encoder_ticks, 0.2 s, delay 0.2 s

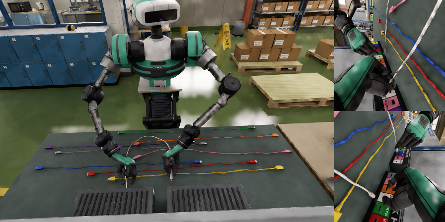R joints 37 38 -47 79 80 -34 -96, 602 -152 64, 70 0 -71, 1 100 0, 12, tips 15 28 124, 15 66 126, 6 44 74, -10 41 66, -21 39 59. L joints 55 38 -82 87 50 -18 -48, 560 47 53, 71 -1 -70, 2 100 1, 1, tips 15 -35 125, 16 -58 126, 7 -44 66, -10 -40 59, -21 -40 53. Torso joints 337. Base. Camera 1079 38 795, -81 0 -59, 2 100 -3
2467,2476,1514,2944,2956,1663,958,12,15,28,124,15,66,126,6,44,74,-10,41,66,-21,39,59,2671,2480,1112,3037,2622,1845,1507,1,15,-35,125,16,-58,126,7,-44,66,-10,-40,59,-21,-40,53,337,0,0,2048

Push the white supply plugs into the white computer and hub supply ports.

2466,2476,1514,2946,2956,1663,959,13,15,27,124,15,67,126,6,44,74,-10,41,66,-22,39,60,2752,2425,1027,2921,2788,1899,1406,0,16,-44,122,17,-50,123,7,-45,64,-10,-42,57,-21,-41,52,337,0,0,2048
